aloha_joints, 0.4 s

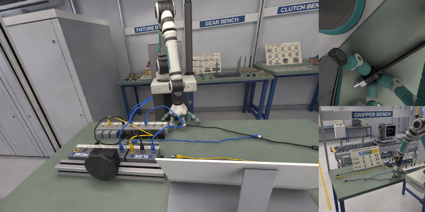R joints -13 23 135 1 21 22, 412 81 0, 0 0 -100, 98 -18 0, 17, tips 0 -17 133, 113 -37 129, 9 13 133, -9 13 133, -113 -36 129. Torso joints 659. Base. Camera 1152 87 473, -90 -14 -41, -10 99 -11
[-0.223, 0.410, 2.358, 0.010, 0.375, 0.392, 0.11, 0.000, -0.017, 0.133, 0.113, -0.037, 0.129, 0.009, 0.013, 0.133, -0.009, 0.013, 0.133, -0.113, -0.036, 0.129, 0.659, 0.000, 0.000, 0.000]

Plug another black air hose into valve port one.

[-0.223, 0.411, 2.358, 0.010, 0.374, 0.392, 0.00, 0.000, -0.009, 0.127, 0.106, -0.034, 0.135, 0.005, 0.007, 0.128, -0.006, 0.007, 0.128, -0.106, -0.034, 0.134, 0.659, 0.000, 0.000, 0.000]
